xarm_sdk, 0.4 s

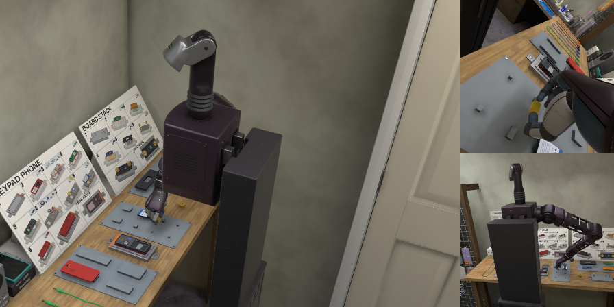R 256 -207 884, 3 -1 -100, -4 100 -1, 11, tips 14 22 91, 15 54 91, 6 37 60, -9 34 53, -18 33 48. Base. Camera -373 1086 2077, 25 -81 -53, -93 -34 9
arm.set_servo_cartesian([256.1, -207.1, 884.4, -179.6, 1.6, -177.8])
arm.set_gripper_position(117)
arm.move_thumb(14.0, 21.6, 90.7)
arm.move_index(14.6, 54.1, 91.5)
arm.move_middle(5.7, 36.5, 60.3)
arm.move_ring(-8.5, 33.7, 53.3)
arm.move_little(-18.0, 33.2, 48.1)
base.move(0.0, 0.0, 0.0)

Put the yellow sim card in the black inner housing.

arm.set_servo_cartesian([257.7, -167.5, 885.5, -179.6, 1.6, -178.3])
arm.set_gripper_position(106)
arm.move_thumb(13.9, 22.2, 90.3)
arm.move_index(14.6, 52.9, 91.4)
arm.move_middle(5.7, 36.5, 60.2)
arm.move_ring(-8.9, 33.7, 53.9)
arm.move_little(-17.6, 32.7, 48.5)
